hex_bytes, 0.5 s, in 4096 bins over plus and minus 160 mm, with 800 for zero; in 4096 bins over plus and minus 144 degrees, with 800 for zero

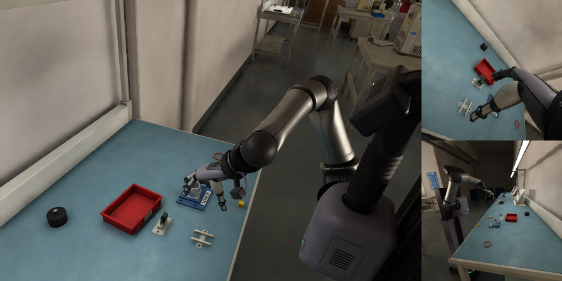R 35 493 503, 0 100 0, -90 0 45, 81, tips 13 -11 103, 20 89 104, 5 90 105, -8 33 60. Base. Camera 1515, 5 54 84, 99 -10 0

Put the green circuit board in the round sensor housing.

77F9599197F98007E248C8038C480D7FE7228107FF7328017FD8047CC800800800
